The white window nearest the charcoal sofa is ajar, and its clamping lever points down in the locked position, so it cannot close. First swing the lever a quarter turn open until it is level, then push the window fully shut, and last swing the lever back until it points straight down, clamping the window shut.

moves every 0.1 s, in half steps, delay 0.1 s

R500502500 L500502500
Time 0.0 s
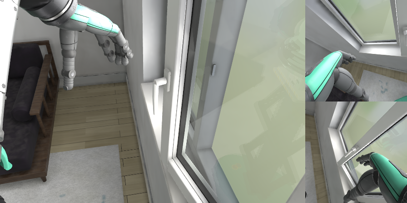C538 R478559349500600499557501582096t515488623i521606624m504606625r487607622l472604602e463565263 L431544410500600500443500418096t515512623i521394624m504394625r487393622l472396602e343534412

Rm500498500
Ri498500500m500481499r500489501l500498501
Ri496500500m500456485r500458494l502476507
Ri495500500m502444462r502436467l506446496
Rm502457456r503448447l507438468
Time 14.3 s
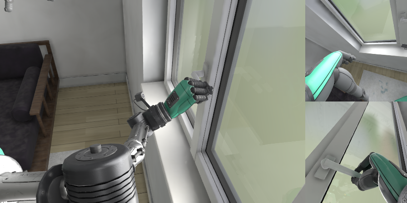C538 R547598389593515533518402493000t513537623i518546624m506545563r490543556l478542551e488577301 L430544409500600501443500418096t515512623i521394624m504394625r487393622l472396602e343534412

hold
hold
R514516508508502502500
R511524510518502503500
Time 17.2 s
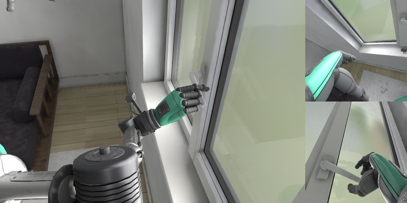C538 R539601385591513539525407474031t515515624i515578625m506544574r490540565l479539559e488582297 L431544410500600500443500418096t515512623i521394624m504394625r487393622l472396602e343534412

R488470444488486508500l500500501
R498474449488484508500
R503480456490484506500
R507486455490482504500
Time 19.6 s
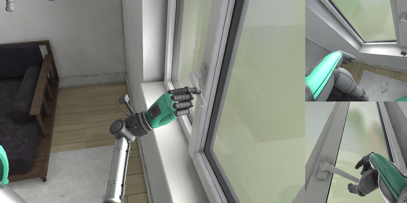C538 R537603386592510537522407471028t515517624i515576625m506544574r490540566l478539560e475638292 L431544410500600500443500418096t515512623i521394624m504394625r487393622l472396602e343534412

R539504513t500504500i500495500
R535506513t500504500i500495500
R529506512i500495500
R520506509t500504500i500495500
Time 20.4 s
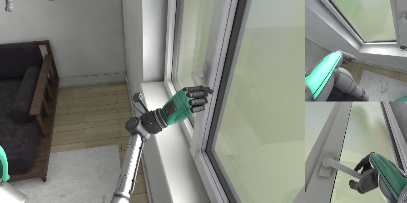C538 R546604390592510537522407472013t515526624i515565626m506544573r490540566l478539560e476638297 L431544410500600500443500418096t515512623i521394624m504394625r487393622l472396602e343534412

R506504501t500504500i501495500
R508504502t500504500i501494500
R509506504t500504500i501494500
R512506504500502500500t500504500i500495500
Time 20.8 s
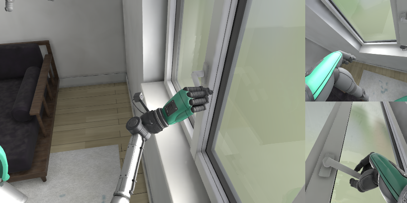C538 R546603390592510537522407472005t515531624i516558626m506544572r490540566l478539560e476638297 L431544410500600500443500418096t515512623i521394624m504394625r487393622l472396602e343534412

R514506503t500504500i500494500
R517506504498502501500t500504500i501494500e507494507
R518508505498502501500t500504500i501495499e507494507
R518508505t500505499i501494498e506496510
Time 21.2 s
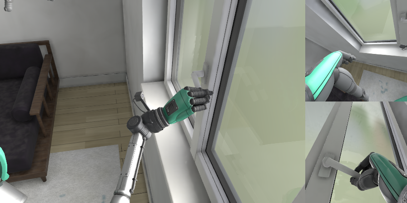C538 R547603390593510536521407472000t515534625i517551626m506544570r490540566l478539560e477638298 L430544410500600500443500418096t515512623i521394624m504394625r487393622l472396602e343534412

R520510506500502500500t502519493i503483492m500500502r500501498l501500498e502498511
Rt504534483i506471482m500500499r500500497
R518510505t506541476i508466475m500500498r500500497l501500497
Ri507471479m500500498r500500497
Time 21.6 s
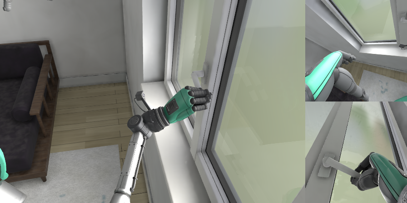C538 R547603390593510535521406472000t515536623i518544622m506546568r490540563l479539558e477638299 L430544409500600500443500418096t515512623i521394624m504394625r487393622l472396602e343534412

Rt507540477m500500498r500500497l501500498
Ri506473481m500500499r500500497l500500498
R514512503506500501500i506472480m500499499r500500497l500500498
R513516506511500502500l500500498
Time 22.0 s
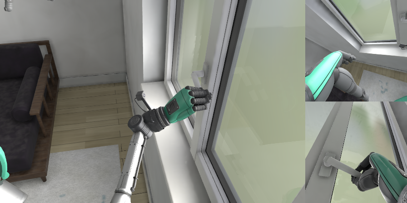C538 R547603391593510535521407471000t513537623i518544623m506547564r490540560l479540555e477638300 L430544410500600500443500418096t515512623i521394624m504394625r487393622l472396602e343534412

R513522509518500503500t509539478m500498499r500501497l500501498
R512532511527500504500i506470480l500501498
R514542517534500505500t510538479i507470479r500501498l500501498
R512550523538500507500t508537480i507467476r500501498l500501498
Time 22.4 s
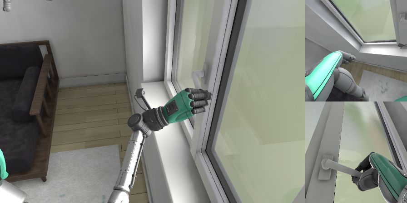C538 R547605391593506535523413455000t513539622i518546624m506547563r490542557l478541552e474642305 L430544409500600501443500418096t515512623i521394624m504394625r487393622l472396602e343534412

R513552527541498505500m500499500 L512506507
R510550531542498506500i508466476l500501499
R510550534542498506500
R508546538541496505500
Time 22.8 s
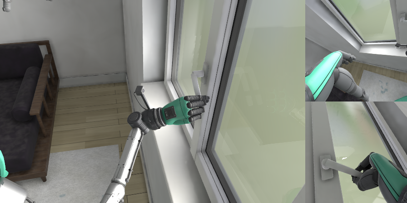C538 R547610394593500536526430433000t512539622i518546624m506547562r490544556l478542551e470647316 L430544409500600501443501418096t515512623i521394624m504394625r487393622l472396602e343534412

R504544540541496505500
R504540543541498505500
R500538545541498505500e485502562
R498534546541496505500e485498559
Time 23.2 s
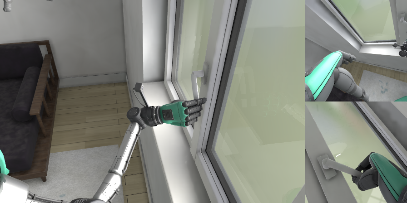C538 R546615399593493536529452417000t512540622i518547624m506547562r490544556l478542551e466649326 L430544409500600501443501418096t515512623i521394624m504394625r487393622l472396602e343534412

R497530547541496505500e484496560
R495526548541498505500e480492562
R495524551541498505500
R494520554541498505500
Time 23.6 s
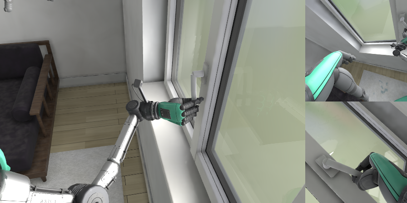C538 R545618404593487535532478408000t512540622i517547624m506547562r490543556l478542551e463648336 L431544408500600501443500418096t515512623i521394624m504394625r487393622l472396602e343534412

R494516554541498505500
R494512554541500505500
R495510551537500505500i508464475
R495506548533500503500
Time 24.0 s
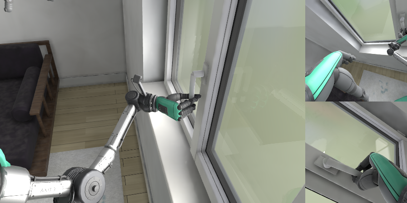C538 R544619410594482530532505405000t512540622i517547624m506547562r490543556l478542551e459645347 L431544408500600501443500418096t515512623i521394624m504394625r487393622l472396602e343534412

R496504543525500503500
R497504540520498502500
R499504539513498499500
R498504542r500499499
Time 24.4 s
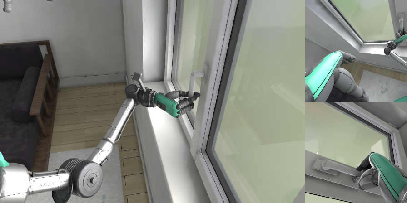C538 R543619411594482528531518407000t511541622i518548624m506546563r490544557l478542551e458644350 L431544407500600501443501418096t515512623i521394624m504394625r487393622l472396602e343534412

hold
hold
R500506533498500494500t507527487i506471483r500499499
R501506528490500492500t502510497i502489496r500499500
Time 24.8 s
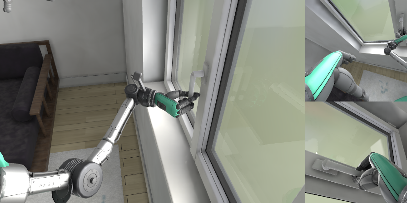C538 R543619411594482529532516407000t511541622i517548624m506546562r489545557l478542551e458644350 L431544407500600501443501418096t515512623i521394624m504394625r487393622l472396602e343534412

R501506521486500492500t500499500i500500499m500500501r500500501
R501506513484500494500i500499499m500500501r500500501 L502506518
R501506509485502495500t499496500i499497498
R499506506487502494500t499496500i500496498
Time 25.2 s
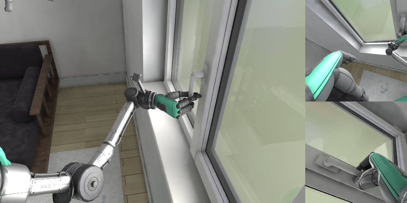C538 R543619411593483532533504406000t512540622i517555627m506546562r489544557l478542551e459646347 L431544409500600501443500418096t515512623i521394624m504394625r487393622l472396602e343534412

R494506502t500493501i499503498m500500502r500499501l500499501
R490506499t502487502i498513497m500497505r500498503l500498504e504502491
R481508496t503482502i498526496m500499506r501496505l501497504e501506490
R472506489500502500500t503480502i499525499m500499505r500498504l501499505
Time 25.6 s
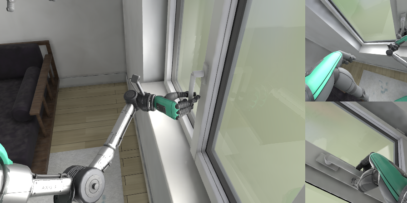C538 R542620411593482532533500405013t513528624i515566624m506544567r490542560l478540554e459647345 L431544410500600500443500418096t515512623i521394624m504394625r487393622l472396602e343534412

R453510482t502480501i500519501m500500502
R438512478t501484500i500510502m500499505r500500502l500500503
R426518476t500492500r500500502
R418518476m500499504r500500502l500500502
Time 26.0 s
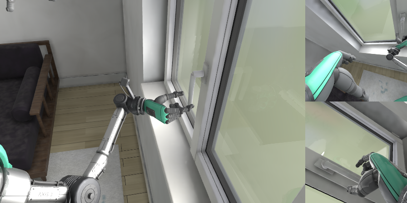C538 R530622407593483532532500405043t515507624i515586625m506544572r490541564l478539558e455653339 L431544410500600500443500418096t515512623i521394624m504394625r487393622l472396602e343534412

R422516478m500500502r500500502e478528469
R431514480l501500501e483520473
R447512484r500499501l501500501
R464510488
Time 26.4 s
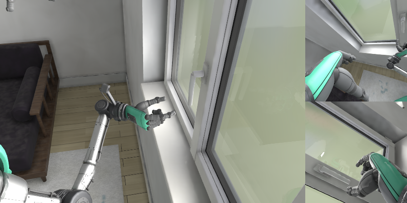C538 R516624402593483532532500405043t515507625i515586625m506544574r490541566l479539559e450658333 L431544410500600500443500418096t515512623i521394624m504394625r487393622l472396602e343534412

R481506493
R493502497
hold
hold
